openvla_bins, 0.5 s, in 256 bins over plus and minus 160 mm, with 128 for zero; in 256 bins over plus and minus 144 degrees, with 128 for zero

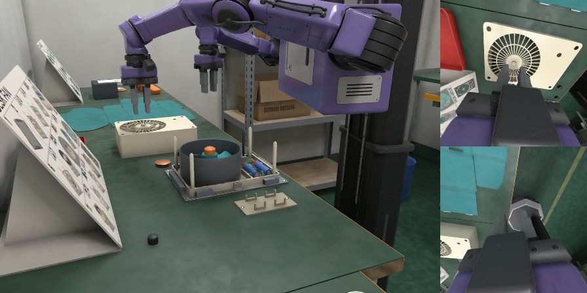R -40 -209 1368, 1 95 32, 74 -22 63, 31. L -225 -108 1085, 1 95 32, 94 -12 32, 23. Base. Camera 1163, -1 -95 -32

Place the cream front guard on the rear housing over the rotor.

128 128 128 128 128 128 83 129 156 137 128 128 128 62 128 128 128
